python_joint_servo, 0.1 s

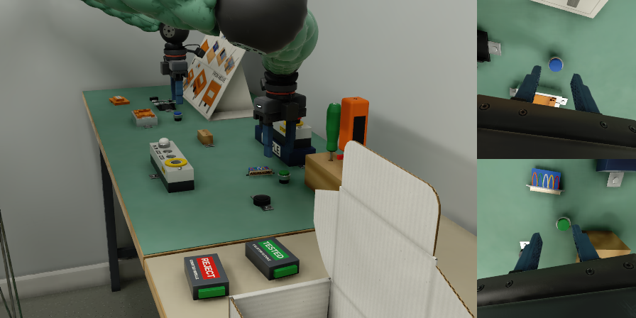R joints 65 65 -87 109 -107 75 -36, 677 -399 80, -1 0 -100, 99 -14 -1, 48. L joints 82 38 -107 94 81 -68 -143, 798 170 72, 0 0 -100, -37 -93 0, 48. Torso joints 845. Base. Camera -188 -1269 498, 61 71 -34, 76 -65 0
right.servo_j([1.137, 1.136, -1.522, 1.902, -1.862, 1.303, -0.633])
right.gripper.move(0.048)
left.servo_j([1.430, 0.665, -1.862, 1.638, 1.420, -1.195, -2.499])
left.gripper.move(0.048)
torso.move(0.845)
base.move(0.000, 0.000, 0.000)

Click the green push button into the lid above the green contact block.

right.servo_j([1.130, 1.127, -1.523, 1.870, -1.867, 1.288, -0.673])
left.servo_j([1.431, 0.666, -1.862, 1.640, 1.419, -1.195, -2.498])
